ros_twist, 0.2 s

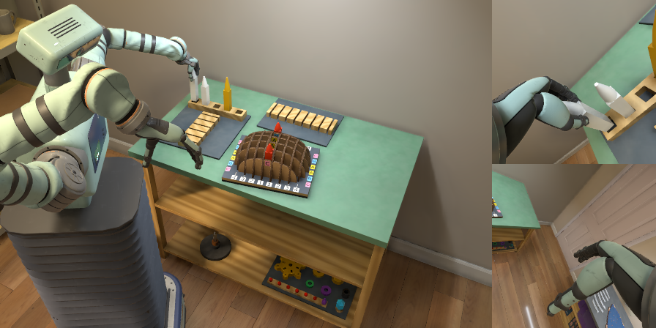R 336 -351 601, 0 0 -100, 100 0 0, 81, tips 13 -10 103, 18 89 104, 3 90 105. L 315 697 159, 0 0 -100, -46 -89 0, 21, tips 13 -23 106, 18 -57 106, 3 -56 106. Base. Camera 442 -1022 1190, 4 74 -67, 100 -6 0

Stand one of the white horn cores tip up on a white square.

right_twist: {linear: {x: -0.001, y: -0.002, z: 0.000}, angular: {x: 0.00, y: 0.00, z: 0.00}}
right_gripper: {position: 0.081}
right_thumb: {thumb_x: 0.000, thumb_y: 0.000, thumb_z: 0.000}
right_index: {index_x: 0.000, index_y: 0.000, index_z: 0.000}
right_middle: {middle_x: 0.000, middle_y: 0.000, middle_z: 0.000}
left_twist: {linear: {x: -0.001, y: -0.002, z: 0.069}, angular: {x: 0.00, y: 0.00, z: 0.00}}
left_gripper: {position: 0.006}
left_thumb: {thumb_x: 0.000, thumb_y: 0.000, thumb_z: 0.000}
left_index: {index_x: 0.000, index_y: 0.000, index_z: 0.000}
left_middle: {middle_x: 0.000, middle_y: 0.000, middle_z: 0.000}
cmd_vel: {linear: {x: 0.000, y: 0.000}, angular: {z: 0.00}}
